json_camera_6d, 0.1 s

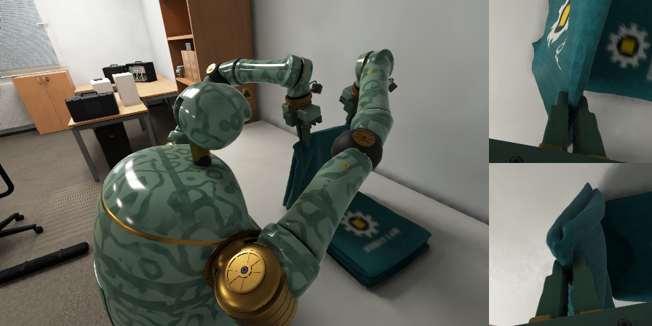R 346 -121 781, 6 61 79, 48 68 -55, 7. L 182 -62 718, 26 79 55, 48 39 -79, 7. Base. Camera 623, -9 -87 -48
{"right": {"position": [0.346, -0.121, 0.781], "rotation": [0.878, -0.408, 0.249, 0.475, 0.683, -0.555], "gripper": 0.007}, "left": {"position": [0.182, -0.062, 0.718], "rotation": [0.840, -0.469, 0.273, 0.476, 0.393, -0.787], "gripper": 0.007}, "base": [0.000, 0.000, 0.000]}

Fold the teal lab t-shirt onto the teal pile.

{"right": {"position": [0.336, -0.121, 0.779], "rotation": [0.880, -0.371, 0.296, 0.474, 0.705, -0.528], "gripper": 0.005}, "left": {"position": [0.172, -0.057, 0.717], "rotation": [0.831, -0.495, 0.253, 0.477, 0.401, -0.782], "gripper": 0.005}, "base": [0.000, 0.000, 0.000]}
